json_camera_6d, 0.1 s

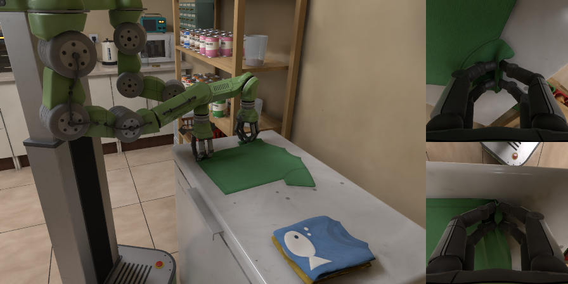R -42 60 1186, 0 92 39, -44 -35 83, 0, tips 19 -7 144, 18 9 143, -18 8 143, -18 -7 143. L 152 -10 1344, 2 92 40, -82 -21 53, 0, tips 19 9 144, 18 -7 143, -18 -8 144, -18 8 143. Base. Camera 560, 1 -91 -42
{"right": {"position": [-0.042, 0.060, 1.186], "rotation": [-0.897, 0.175, -0.407, -0.443, -0.348, 0.826], "gripper": 0.000, "thumb": [0.019, -0.007, 0.144], "index": [0.018, 0.009, 0.143], "middle": [-0.018, 0.008, 0.143], "ring": [-0.018, -0.007, 0.143]}, "left": {"position": [0.152, -0.010, 1.344], "rotation": [-0.566, 0.340, -0.751, -0.824, -0.209, 0.526], "gripper": 0.000, "thumb": [0.019, 0.009, 0.144], "index": [0.018, -0.007, 0.143], "middle": [-0.018, -0.008, 0.144], "ring": [-0.018, 0.008, 0.143]}, "base": [0.000, 0.000, 0.000]}

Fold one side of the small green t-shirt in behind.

{"right": {"position": [-0.042, 0.064, 1.185], "rotation": [-0.897, 0.173, -0.408, -0.443, -0.347, 0.827], "gripper": 0.000, "thumb": [0.019, 0.013, 0.133], "index": [0.018, -0.021, 0.125], "middle": [-0.018, -0.022, 0.125], "ring": [-0.018, 0.022, 0.125]}, "left": {"position": [0.152, -0.007, 1.344], "rotation": [-0.565, 0.336, -0.753, -0.825, -0.211, 0.525], "gripper": 0.000, "thumb": [0.019, -0.012, 0.133], "index": [0.018, 0.021, 0.126], "middle": [-0.018, 0.022, 0.125], "ring": [-0.018, -0.023, 0.125]}, "base": [0.000, 0.000, 0.000]}
